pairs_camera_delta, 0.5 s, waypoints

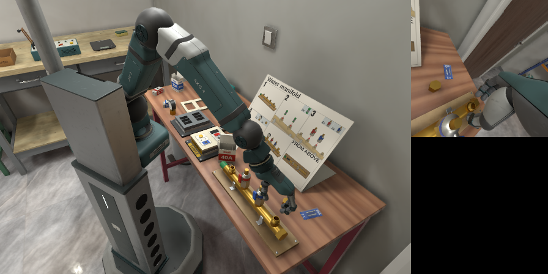R 201 189 719, -4 76 65, 81 40 -42, 40, tips 16 23 123, 21 76 125, 4 79 125. Base. Camera 721, -1 -78 -62

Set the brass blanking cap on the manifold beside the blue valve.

position x=+32 y=-43 z=+6 rotation rx=-12.6 ry=-17.2 rz=-11.7 grip=+7 thumb thumb_x=-1 thumb_y=-7 thumb_z=+1 index index_x=+0 index_y=+2 index_z=+0 middle middle_x=+0 middle_y=-1 middle_z=+0 | base forward=+0 left=+0 turn_left=+0.0
